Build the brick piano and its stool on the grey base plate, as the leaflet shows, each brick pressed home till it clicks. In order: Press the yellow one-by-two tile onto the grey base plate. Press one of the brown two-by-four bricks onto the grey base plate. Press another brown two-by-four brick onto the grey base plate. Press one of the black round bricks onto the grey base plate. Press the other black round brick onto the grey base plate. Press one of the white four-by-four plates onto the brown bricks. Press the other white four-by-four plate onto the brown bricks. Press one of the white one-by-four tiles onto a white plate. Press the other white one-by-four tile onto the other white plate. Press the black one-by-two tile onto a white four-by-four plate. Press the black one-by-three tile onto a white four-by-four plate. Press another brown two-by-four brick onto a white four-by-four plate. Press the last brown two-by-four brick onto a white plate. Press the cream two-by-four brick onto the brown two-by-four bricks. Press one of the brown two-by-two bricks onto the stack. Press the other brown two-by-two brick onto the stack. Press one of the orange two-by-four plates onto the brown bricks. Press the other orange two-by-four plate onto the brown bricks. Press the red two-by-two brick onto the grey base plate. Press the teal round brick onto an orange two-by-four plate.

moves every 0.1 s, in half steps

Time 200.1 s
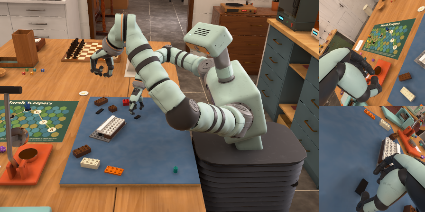C530 R478683552511599493445500417027t513512591i513567592m506537563e518641641 L455602472500600500590500457000t515470590i515452592m505463562e516604422

hold
hold
R501506499
R501516499
R501520499501500501500
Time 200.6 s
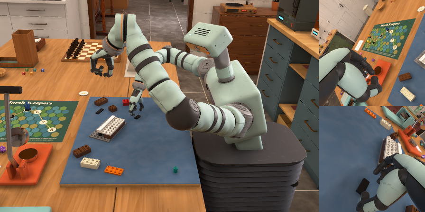C530 R478685552511599493445500417027t513512591i513567592m506537563e517642641 L455602472500600500590500457000t515470590i515452592m505463562e516604422

R501518499
R503516500
R501514501
R503512500
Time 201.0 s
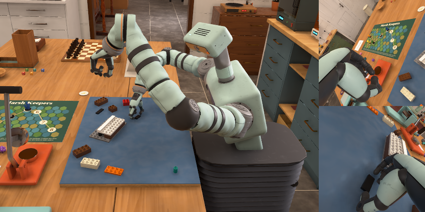C530 R478689552510599494445500417027t513512591i513567592m506537563e517644641 L455602472500600500590500457000t515470590i515452592m505463562e516604422

R503508500
Rt499500500
hold
Rt499499500
hold
